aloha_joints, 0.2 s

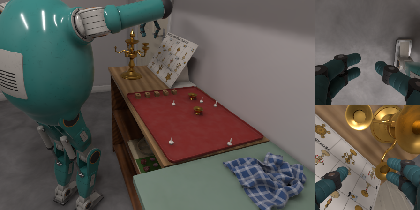R joints 98 56 -69 76 99 -99 -53, 538 -214 1094, 2 2 -100, -9 100 2, 56, tips 0 -37 146, 12 36 147, -12 36 147. L joints 24 44 -97 71 -158 27 -8, 132 330 428, 1 0 -100, 0 -100 0, 20, tips 0 19 146, 12 -18 147, -12 -18 147. Torso joints 487. Base. Camera -640 -818 1314, 81 35 -48, 43 -90 8
[0.415, 0.764, -1.701, 1.233, -2.752, 0.475, -0.131, 0.16, 0.000, 0.019, 0.146, 0.012, -0.018, 0.147, -0.012, -0.018, 0.147, 1.710, 0.978, -1.197, 1.332, 1.728, -1.726, -0.920, 0.44, 0.000, -0.037, 0.146, 0.012, 0.036, 0.147, -0.012, 0.036, 0.147, 0.487, 0.000, 0.000, 0.000]

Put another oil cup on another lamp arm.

[0.415, 0.764, -1.701, 1.234, -2.752, 0.475, -0.131, 0.16, 0.000, 0.019, 0.145, 0.012, -0.018, 0.147, -0.012, -0.018, 0.147, 1.652, 1.122, -1.188, 1.414, 1.736, -1.713, -0.992, 0.45, 0.000, -0.037, 0.146, 0.012, 0.036, 0.147, -0.012, 0.036, 0.147, 0.487, 0.000, 0.000, 0.000]
